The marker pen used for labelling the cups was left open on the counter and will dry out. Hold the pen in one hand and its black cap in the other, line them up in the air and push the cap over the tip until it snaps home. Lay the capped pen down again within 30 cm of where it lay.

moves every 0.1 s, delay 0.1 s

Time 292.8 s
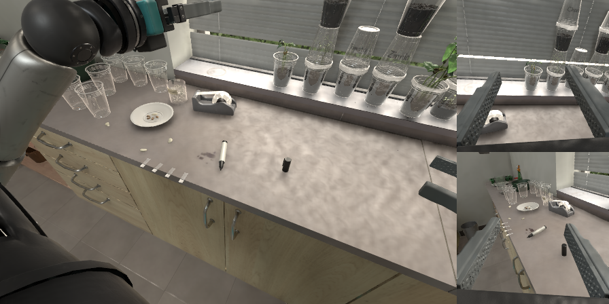C544 R562557295430507571571521567080e571595212 L484525366554506584583479448080e407564289

hold
R499502503 L501505501
R497506508499500499500 L502512502499499501500
R495512517498500497500 L503524505497498502500
R492518525497500495500 L504537508495497503500
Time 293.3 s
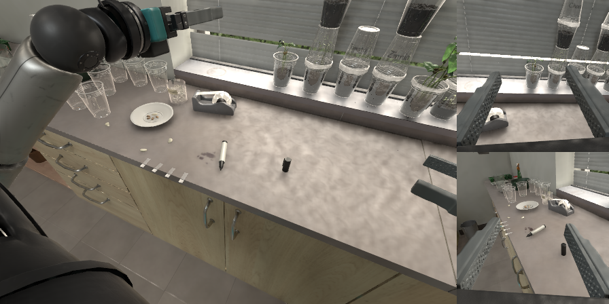C544 R561559298430508571571520567080e571595212 L484529367553508584584479449080e407565288

R490521530497500494500 L505546508494496504500
R490523533497500493464 L507550506494496505464e509516495
R490524533496500493500 L508550504494496505500e512519495
R490525532496500493500 L508550502494495505500e512518494
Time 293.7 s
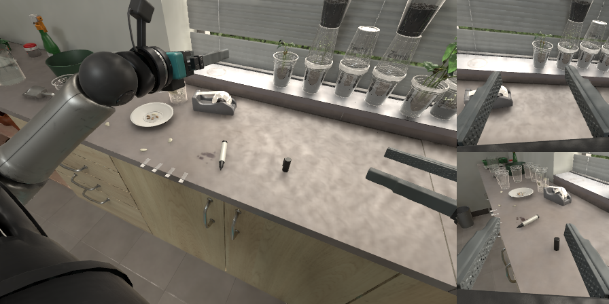C544 R557569312431518570573517567076e570594219 L487549370547519586588480456074e409570286

R489525531496500493500 L508550498493495505500e513518493
R489525531495501493500 L508550494492495505500e515519492
R489526532495501492500 L508550491492495506500e516520491
R490527531495500491500 L507549489491494507500e517519491
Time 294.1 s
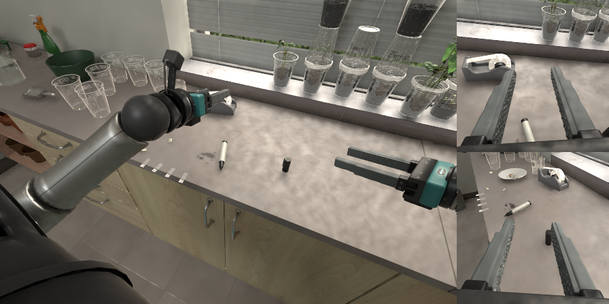C544 R552580326434531568574513566044e569592228 L491572369539531587592483465044e415579283

R489527530495500491500 L505548486490493507500e518517492
R489528529494500490500 L504548484489493508500e518516493
R489529527494500489500 L502545487488492509500e520515498
R489529526494500488500 L501540493488492509500e523512504
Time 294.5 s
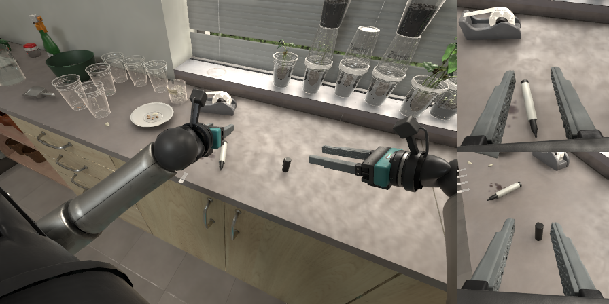C544 R547593339439545565575508566044e567589238 L493593363525548584597489477044e423587279

R490527521494500489500 L500533499489492508500
R492521515494500490500 L499526504491493507500
R495515510496501493500 L500518505493496506500
R497509506498501496500 L499510504495498504500
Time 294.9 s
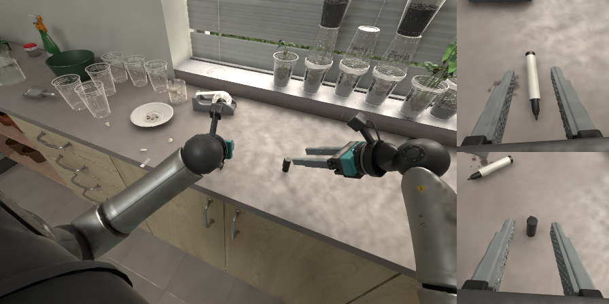C544 R543603347447560560575501566044e565585246 L493607363509563577599498490044e433591282

R499505502499500498500 L499504502497498501500
R500501500499500499500 L500501500499499500500
R500500500 L501500500
L500500500
